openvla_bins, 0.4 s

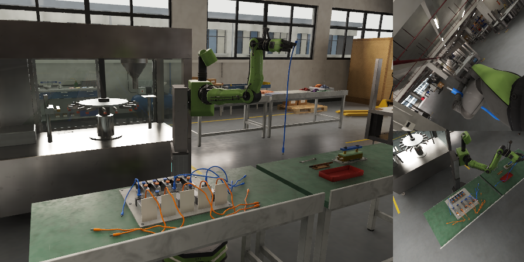R 505 -432 1584, 98 16 -13, -17 25 -95, 0, tips 19 35 106, 19 56 108, 7 46 62, -10 44 55. Base. Camera 1629, 1 -97 -24

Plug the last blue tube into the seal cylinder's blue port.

124 119 128 124 127 123 1 129 134 123 130 123 123 128 128 128 128 128 128 128 128 128
